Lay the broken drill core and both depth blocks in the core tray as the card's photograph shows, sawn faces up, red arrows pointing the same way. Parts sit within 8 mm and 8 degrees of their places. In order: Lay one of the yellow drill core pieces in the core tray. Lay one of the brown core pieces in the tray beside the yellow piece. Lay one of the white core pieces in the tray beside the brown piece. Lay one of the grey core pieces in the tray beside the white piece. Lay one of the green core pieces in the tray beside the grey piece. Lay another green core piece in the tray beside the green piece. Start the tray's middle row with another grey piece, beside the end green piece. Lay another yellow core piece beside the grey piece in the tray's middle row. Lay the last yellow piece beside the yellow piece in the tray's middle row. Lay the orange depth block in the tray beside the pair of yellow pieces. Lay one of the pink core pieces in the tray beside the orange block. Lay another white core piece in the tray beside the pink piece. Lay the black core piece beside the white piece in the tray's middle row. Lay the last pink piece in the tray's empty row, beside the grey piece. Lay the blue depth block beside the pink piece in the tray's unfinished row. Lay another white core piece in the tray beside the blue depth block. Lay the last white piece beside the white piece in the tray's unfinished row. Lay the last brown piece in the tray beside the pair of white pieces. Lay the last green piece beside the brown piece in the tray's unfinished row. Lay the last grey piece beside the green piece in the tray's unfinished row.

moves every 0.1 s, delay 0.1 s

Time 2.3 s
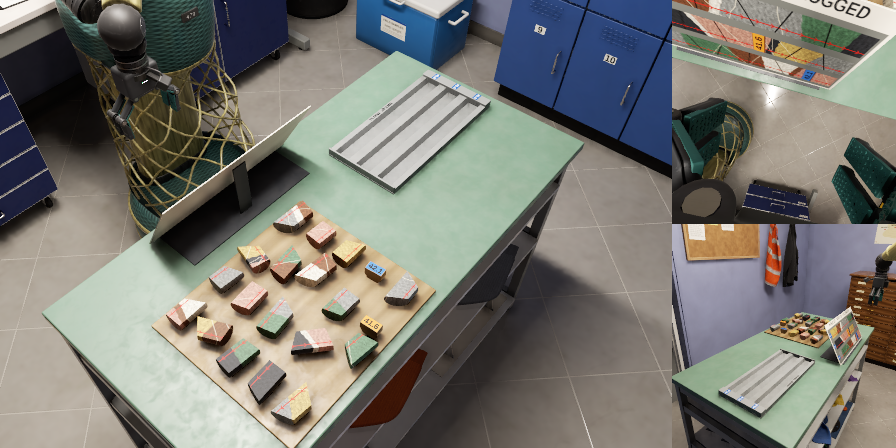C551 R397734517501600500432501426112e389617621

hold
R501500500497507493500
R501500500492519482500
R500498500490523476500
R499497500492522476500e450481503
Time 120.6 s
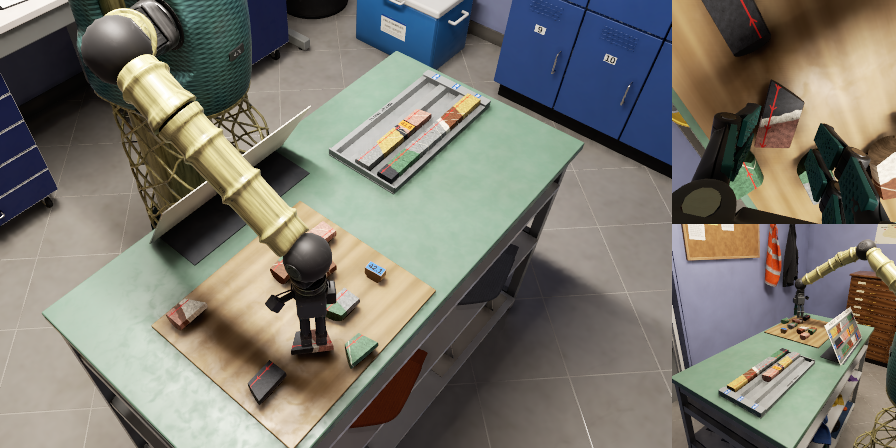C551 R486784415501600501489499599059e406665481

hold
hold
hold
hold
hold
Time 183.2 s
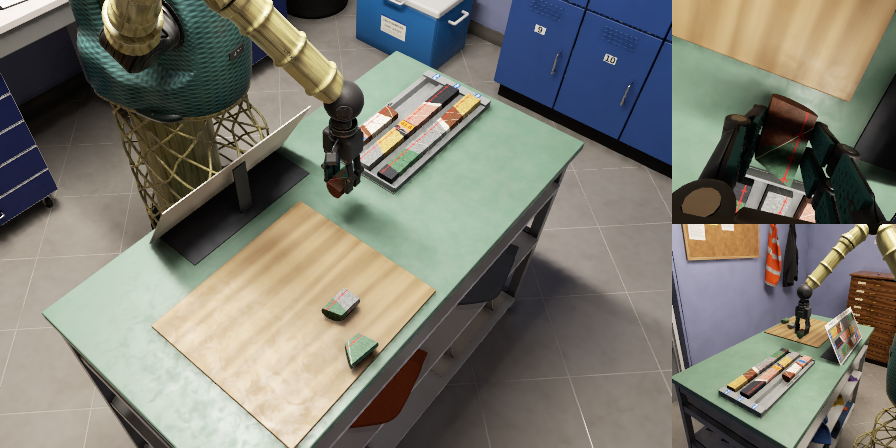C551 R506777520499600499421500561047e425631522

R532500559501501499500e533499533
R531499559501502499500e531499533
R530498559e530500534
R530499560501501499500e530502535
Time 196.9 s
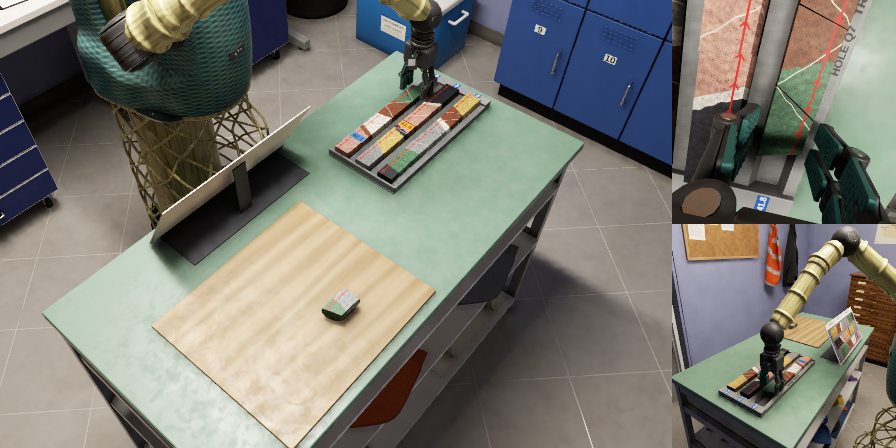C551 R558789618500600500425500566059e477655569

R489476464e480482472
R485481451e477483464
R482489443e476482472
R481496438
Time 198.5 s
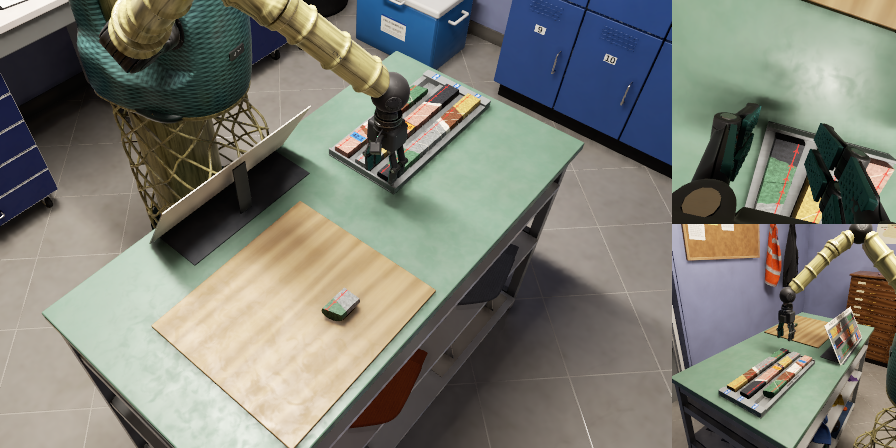C551 R527779517501600501425500567059e434644512

R481500439e474510471
R481500437e474511472
R481500438e475512474
R481499438e476513475
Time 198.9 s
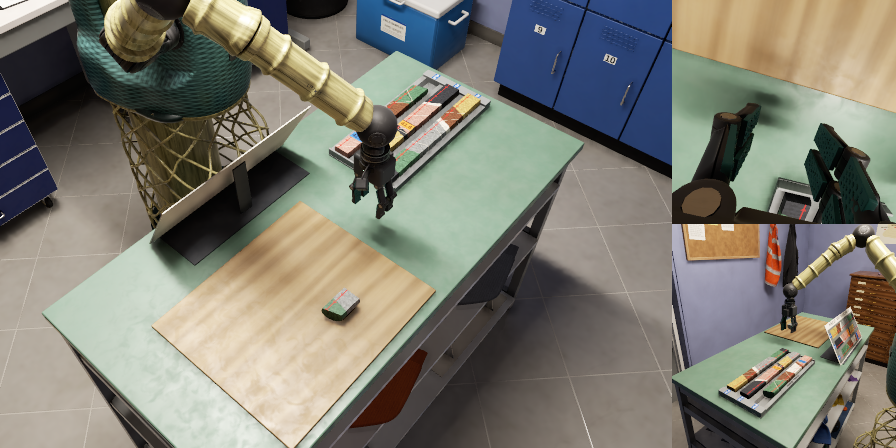C551 R518779490501600501426500567059e422649499

R481500439e478515476
R481501438e479516477
R481503439499501500500e481518478
R482505440e484519480
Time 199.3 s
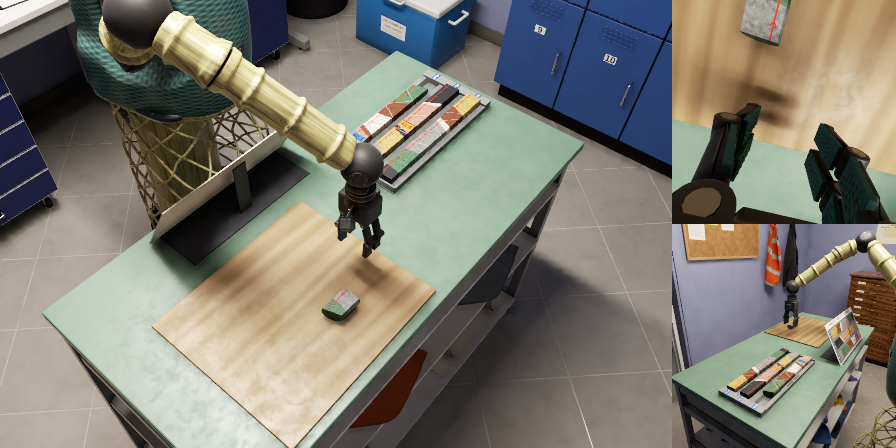C551 R509780462501600501426500567059e412657488

R484507446e488520482
R487508454e492518485
R491507469e496513490
R495506484e499508495
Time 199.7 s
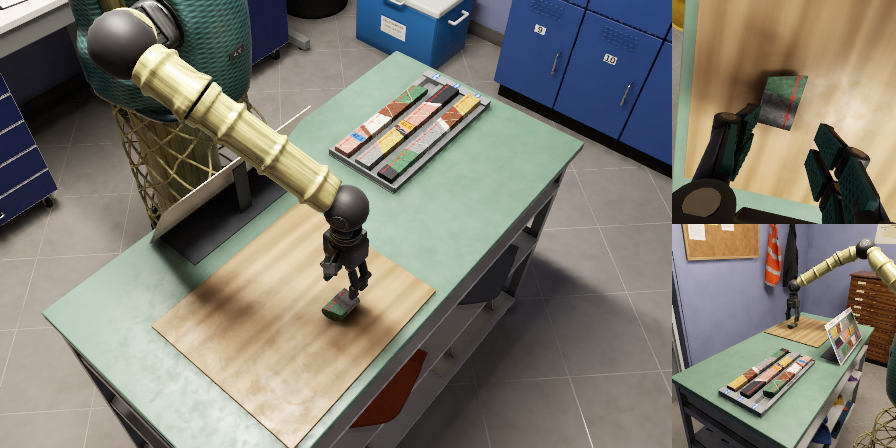C551 R502783439501600501426500567059e408665481

R498502495e500502499
R500500500e501500500
Re501500500
hold
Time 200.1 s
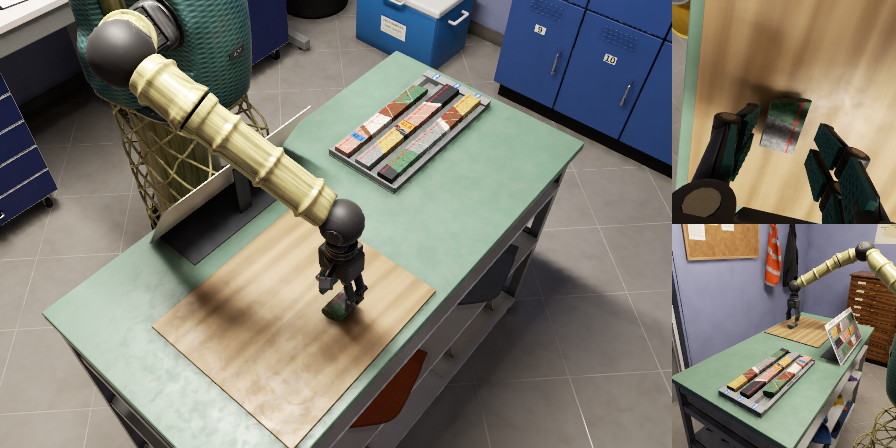C551 R502784437501600500426500567059e408666480

hold
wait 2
R500499502
hold
hold
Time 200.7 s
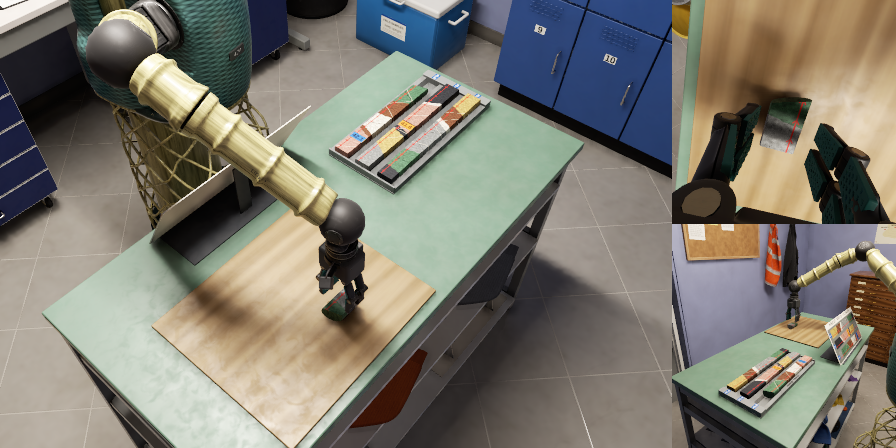C551 R502784437501600500426500567059e407666480

hold
R501509500500500501500
R501519500
R500522500
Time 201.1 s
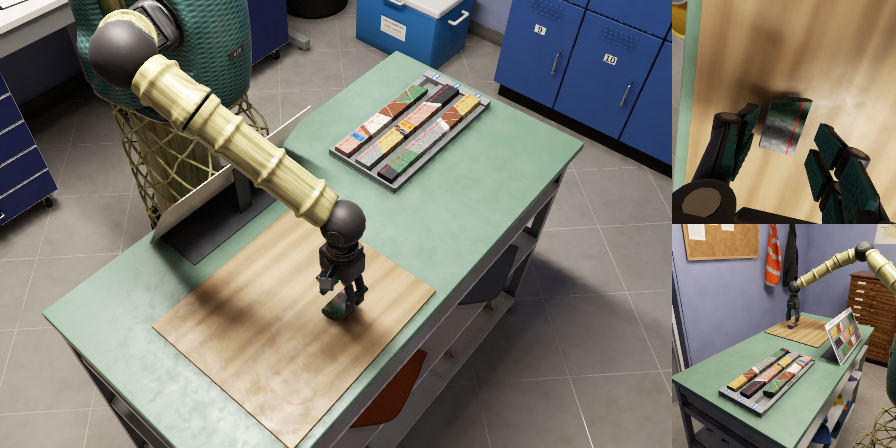C551 R502788437500600500426500567059e410668480

R500518500
R500512501e502508496
R500507501500500500480
hold
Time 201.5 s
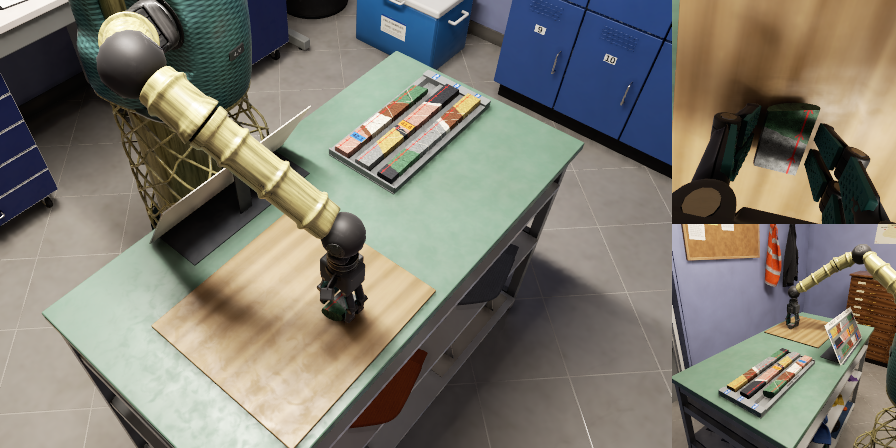C551 R502795437499600500426499567059e411671479

R500500500
hold
R500498501
R500491501
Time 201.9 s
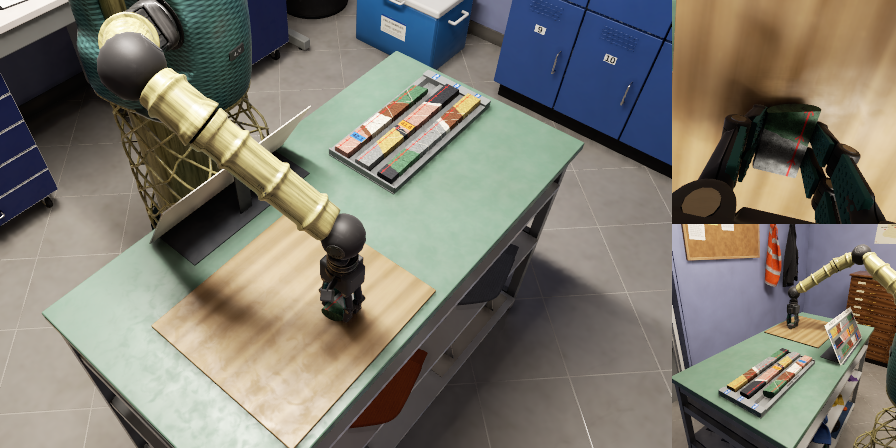C551 R502795437499600500426499567047e411671479

R500481501
R500471501
R501467503e491486505
R504470510e493486507
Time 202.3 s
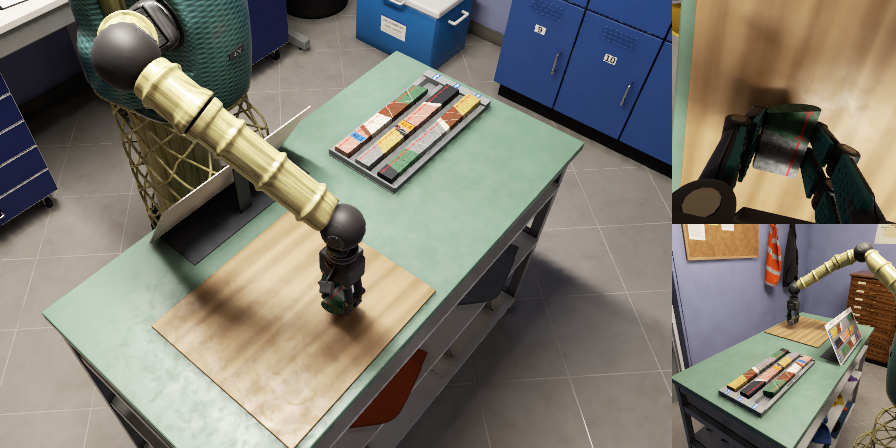C551 R502786437500600500426500567047e409667480

R507478520e499485510
R513484536e506482514
R517489550e512481517
R520494559500499500500e516481520
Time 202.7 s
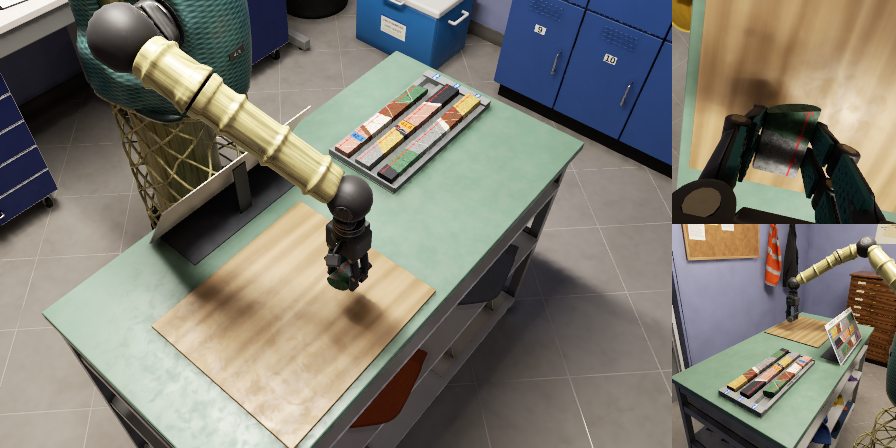C551 R507777452500600500426500567047e410658487

R521498561e519483521
R521499562e522484522
R521499561e523485522
R521499562e524487524
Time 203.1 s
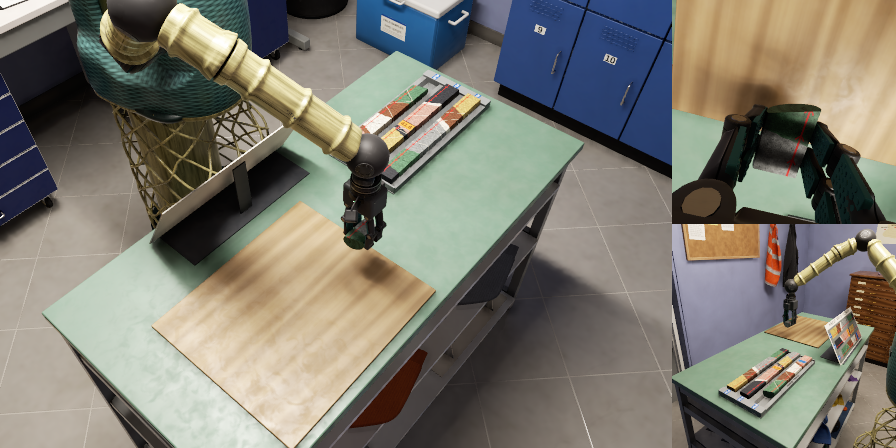C551 R515777475500600500426500567047e417652494

R521499562e525488525
R521499562e526489527
R522498563e527490528
R521499562e527492529
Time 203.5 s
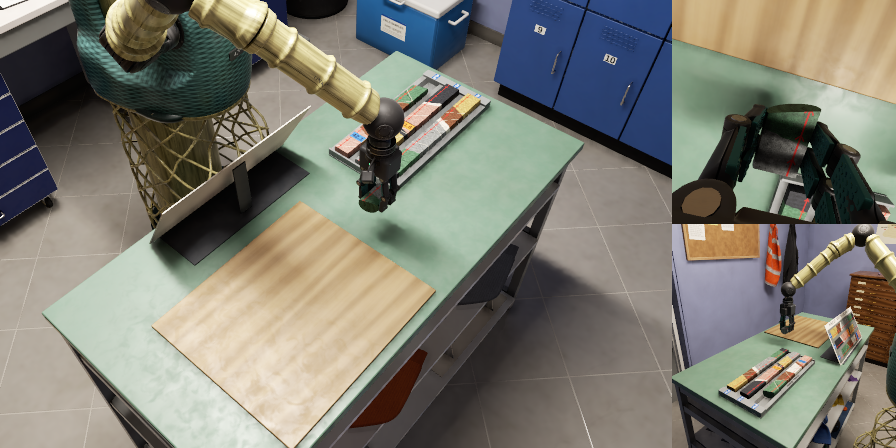C551 R525777506500600500426500567047e432645509

R521499562e527493530
R521498562e527494531
R521499562e527496533
R521499562e526498533
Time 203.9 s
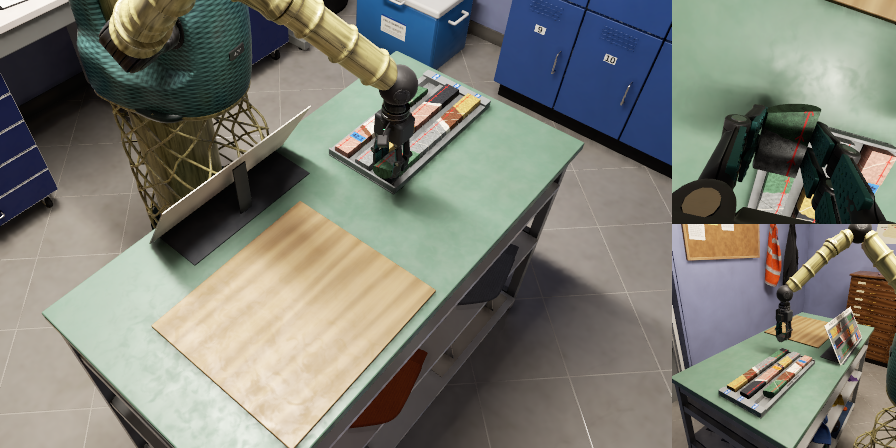C551 R534777530500600500426500567047e441642520

R521499562e526499534
R521499562e526499535
R521499562e526501536
R522499562e524503537
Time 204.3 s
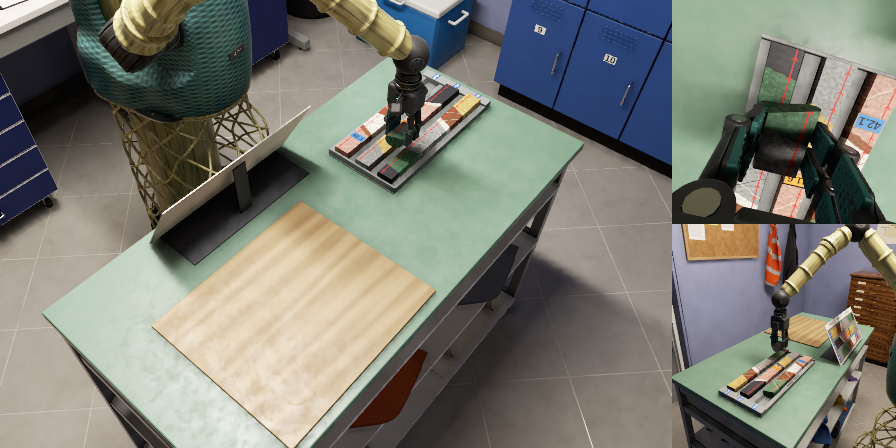C551 R544777561499600500426500567047e456642540

R521499562e523505537
R521499561e523506537
R521499561e522507538
R521500562e522509539
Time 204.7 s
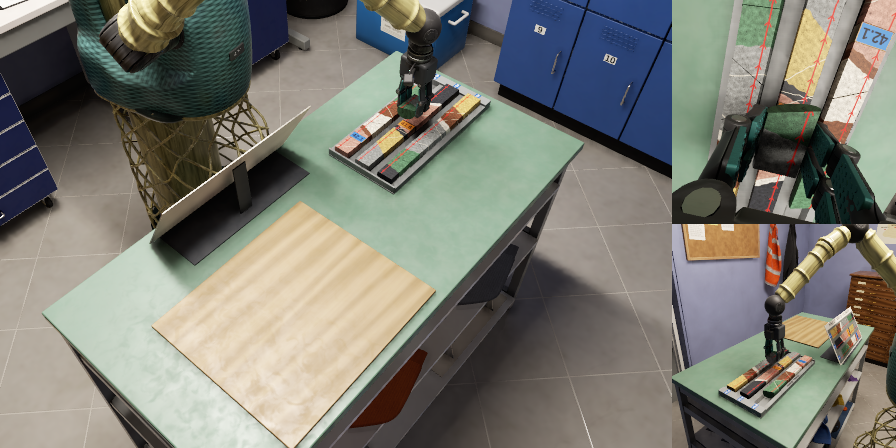C551 R554777588499600500426500567047e466644558

R521501562e521511539
R521504561e521515538
R520507560e523523524
R518510555501499500500e526532506
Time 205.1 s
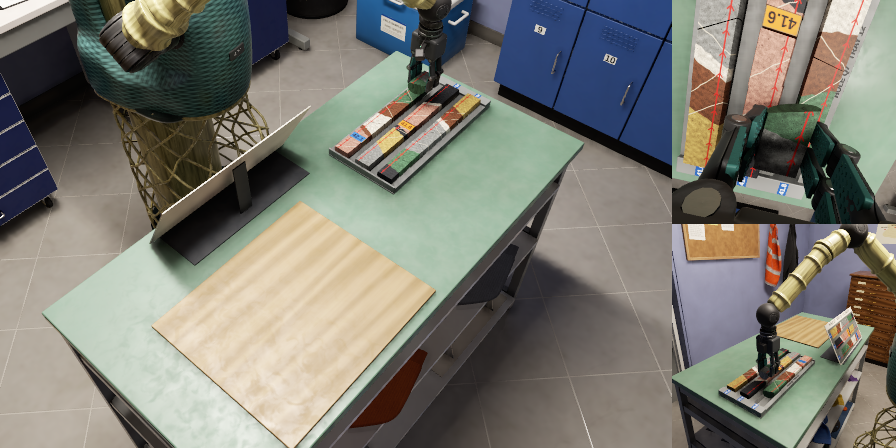C551 R563779616499600499426500567047e476652573

R516512544e525534497
R511511529e518526498
R506509517e511517498
R502512508500500499500e508514497
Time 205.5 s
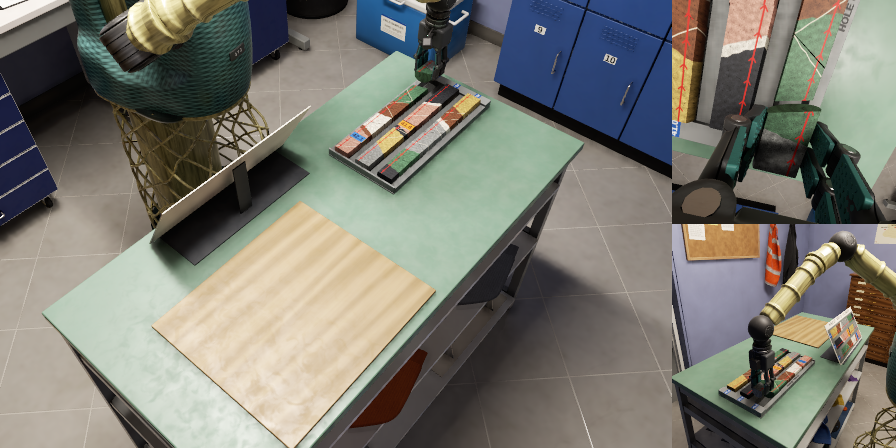C551 R568784630499600500425499566047e484663573

R500516502e506511499
R500511499
R500503500
hold
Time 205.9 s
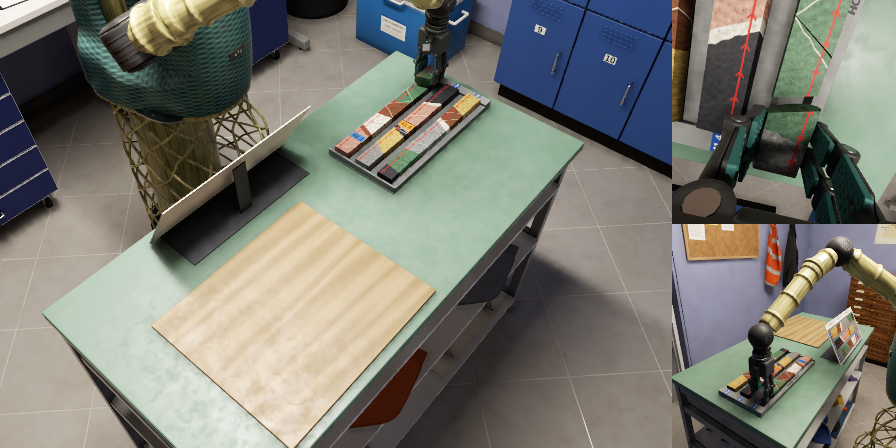C551 R568789631499600500425500566047e486666573

hold
hold
hold
R499499499
R499499498
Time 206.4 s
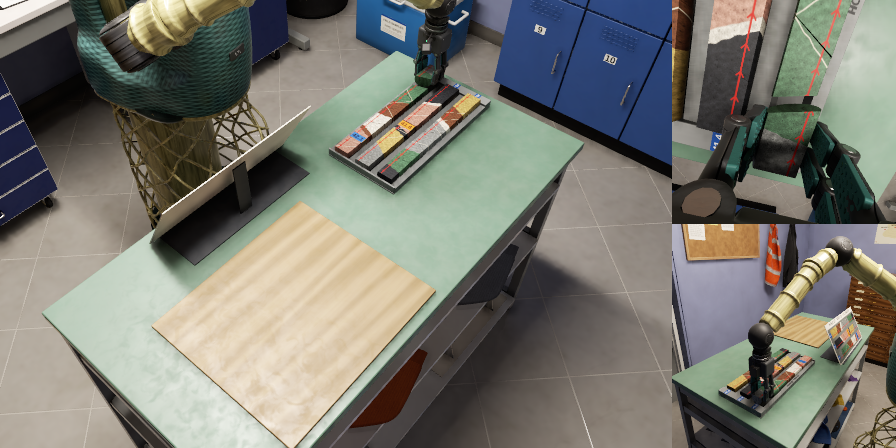C551 R568789631500600500425500566047e486666573

hold
hold
hold
R497500497
R494501495
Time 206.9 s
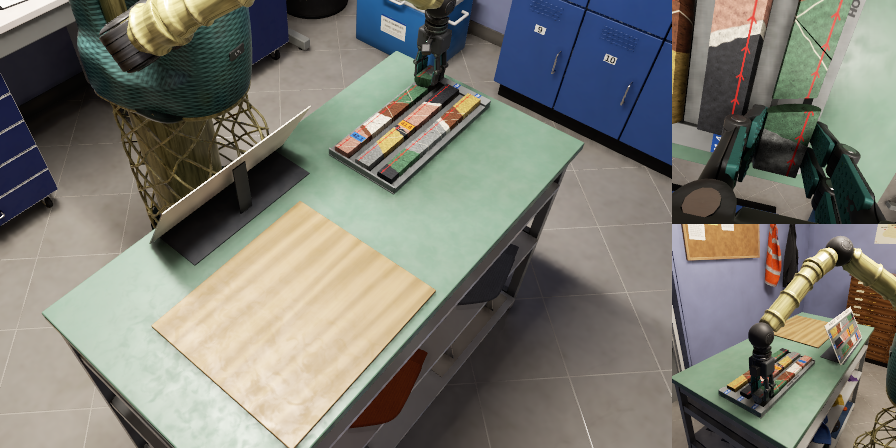C551 R568789630500600500425500566047e485666572

R496501496
R498503498
R500506500500500500500
R500508500
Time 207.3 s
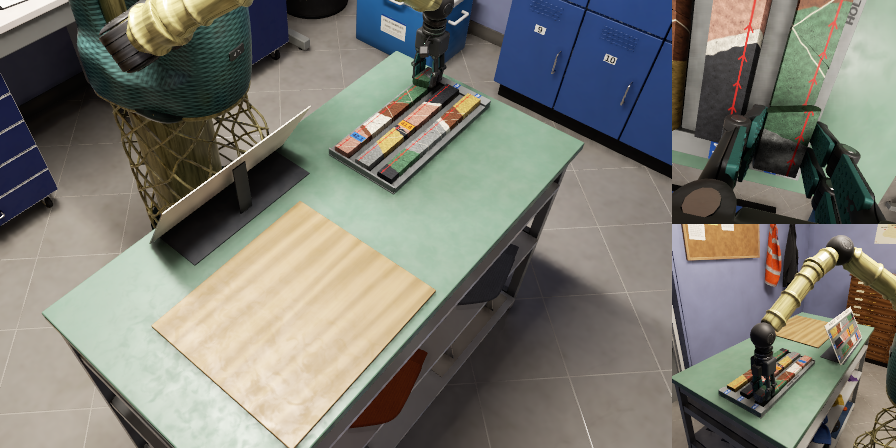C551 R567790629500600500425500566047e485666572

R499509500
R499510500
R499508500
R500506500500500500512e503504498
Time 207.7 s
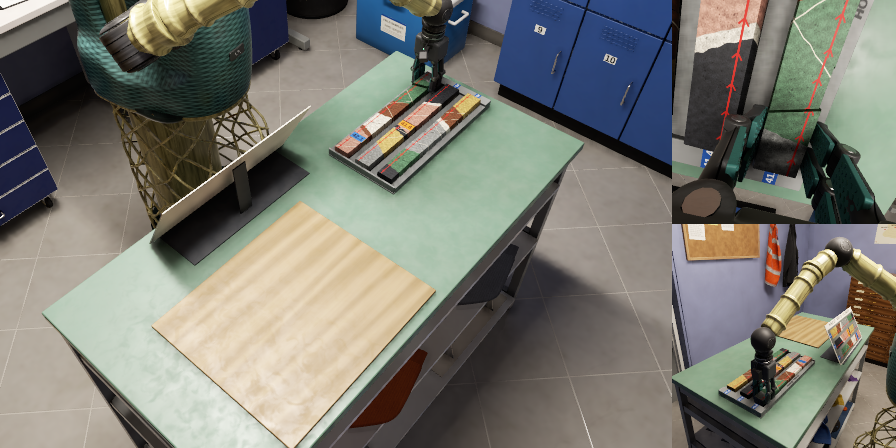C551 R566795629500600500425500566047e487668573

Re502503497
hold
hold
R500498501
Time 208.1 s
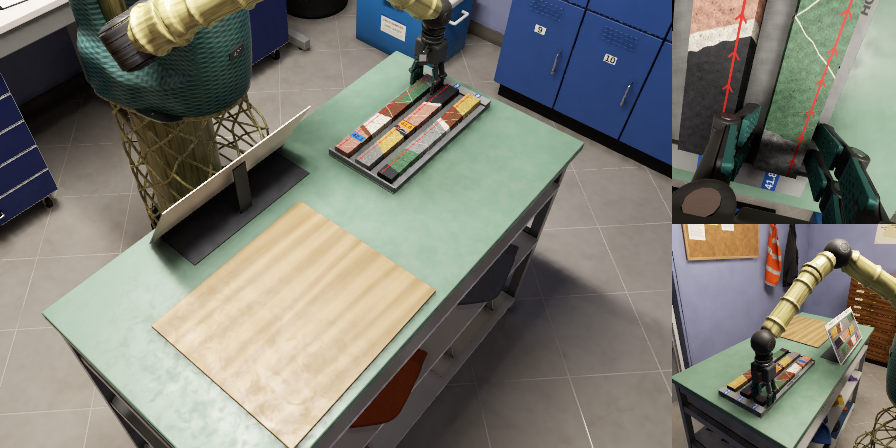C551 R567796628500600500425500566059e487669572

R500488500
R498476499
R493462497e484477492
R486454494e478470487
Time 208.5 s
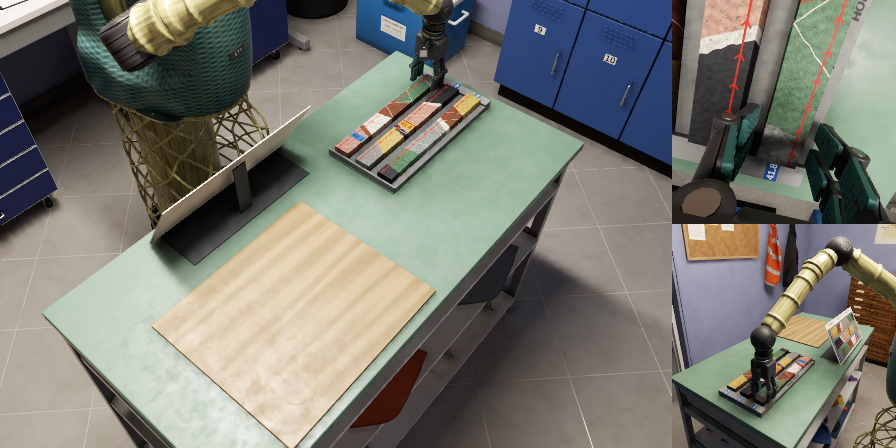C551 R566788628500600500425500566059e483662571

R474459489e473466483
R464469486500500500521e470465484
R458475483e464458497
R455477482e459453509
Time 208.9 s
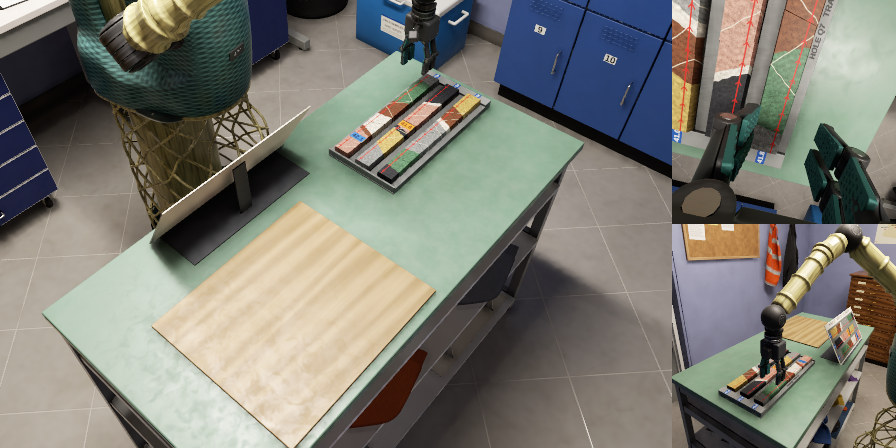C551 R553772623501600500425501566066e469645566

R454478482e457456512
R455479481e458462507
R455481480e458466506
R456483481e458470504
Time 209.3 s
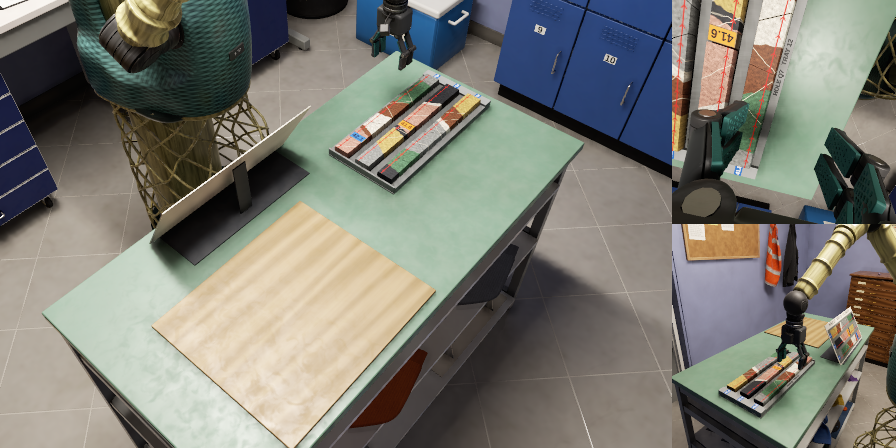C551 R533763615501600500425501566080e450627570

R459485484e463477498
R466487487e470483491
R477492490
R487496494
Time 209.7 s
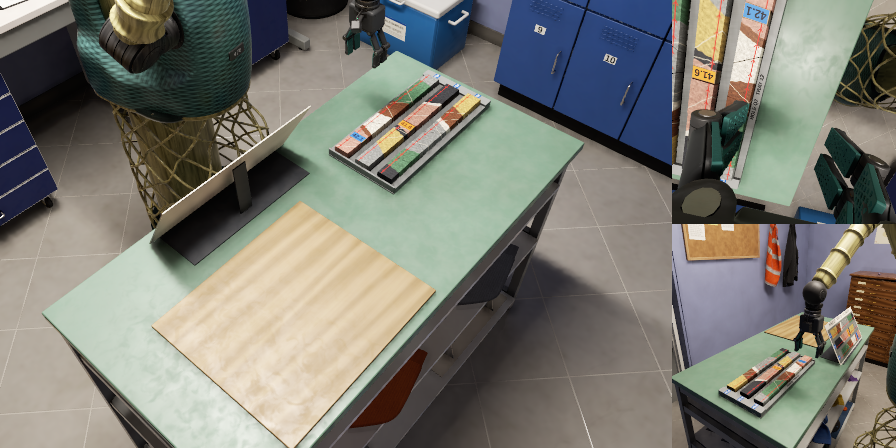C551 R517756609501600500425501566080e436619568

R495498498
hold
R500500500
hold
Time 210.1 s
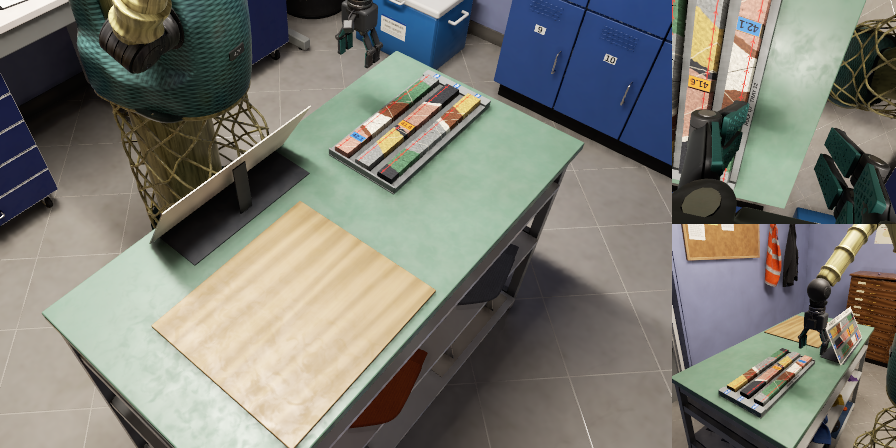C551 R515756608501600500425500566080e435618567

hold
hold
hold
hold
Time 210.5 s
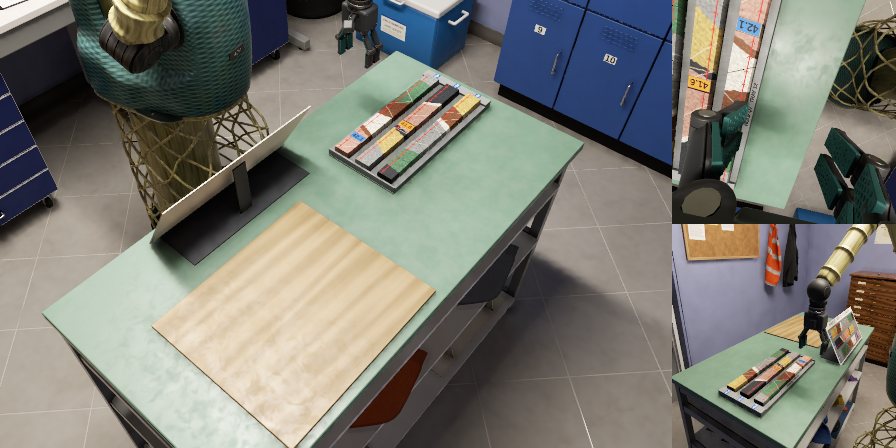C551 R515756608500600500425500566080e435618567

hold
hold
hold
hold
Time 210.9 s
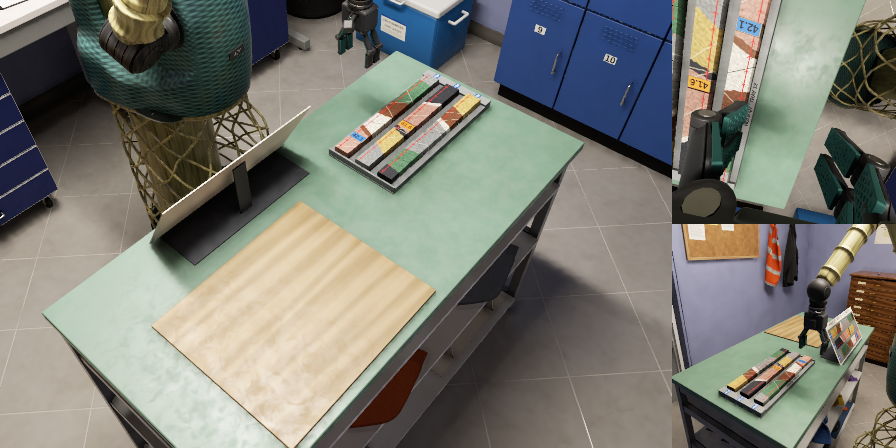C551 R515756608500600500425500566080e435618567

done
